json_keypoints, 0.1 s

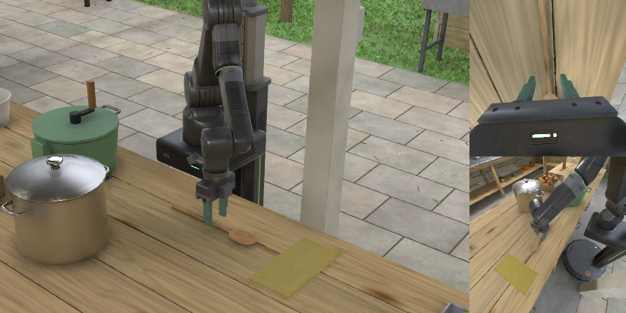R 428 361 858, 0 0 -100, -100 0 0, 50. Camera 1665 1401 1883, -70 -55 -46, -63 78 2
{"arm": {"points": [428.3, 361.3, 978.5, 462.9, 361.4, 858.3, 392.7, 361.1, 858.6]}}

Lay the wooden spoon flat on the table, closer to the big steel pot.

{"arm": {"points": [427.3, 361.1, 970.7, 457.8, 361.1, 850.6, 395.6, 360.9, 850.9]}}
